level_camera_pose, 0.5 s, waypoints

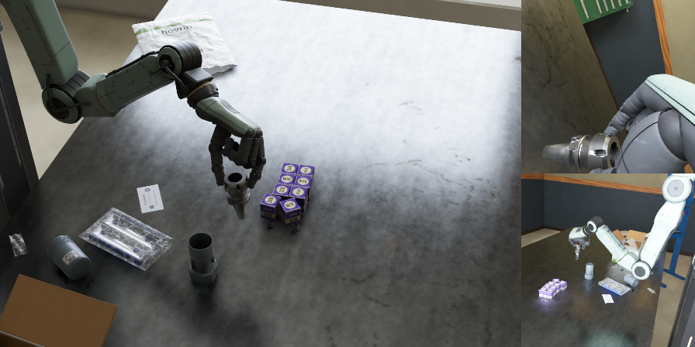R -78 1152 1286, -6 81 -58, 95 -12 -28, 26, tips 19 25 149, 20 85 150, 8 54 76, -14 52 67. Camera 1392, -2 66 75, 100 3 0
R480788572494581442595488472026t500500500i500500500m500500500r500500500

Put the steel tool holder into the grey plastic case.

R475789551494580440595487473011t503531492i504470491m500499500
